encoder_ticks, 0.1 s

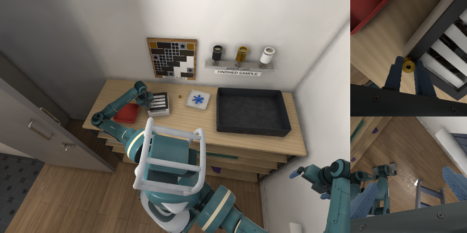R joints -2 117 18 98 119 -101 16, 361 -441 283, 0 0 -100, 0 -100 0, 110. L joints 119 105 -108 118 -92 103 -95, 287 485 104, 0 0 -100, 95 -32 0, 20. Torso joints 367. Base. Camera -67 -175 1055, 37 41 -84, 66 -75 -7
2023,3377,2258,3161,3405,904,2225,110,3407,3248,820,3387,1003,3218,962,20,367,0,0,2048

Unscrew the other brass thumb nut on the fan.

2022,3377,2258,3162,3404,906,2225,110,3426,3250,802,3388,997,3221,1315,0,368,0,0,2048
